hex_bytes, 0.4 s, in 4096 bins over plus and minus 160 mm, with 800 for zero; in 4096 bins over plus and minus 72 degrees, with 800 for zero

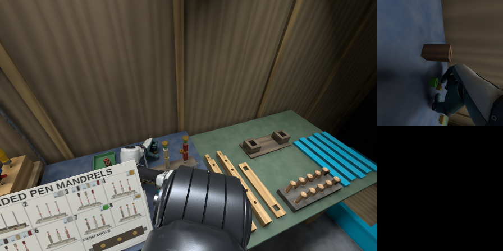R -155 702 606, 67 70 26, -37 0 93, 16, tips 17 25 107, 17 69 107, 6 44 73, -10 40 63, -22 39 57. Base. Head -79 40. Camera 1505, 1 64 76, 100 -1 0

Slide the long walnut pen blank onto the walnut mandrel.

7AC8017AE800800800D838008137F68017F08038008008008017FA8147F580280F800800800800800
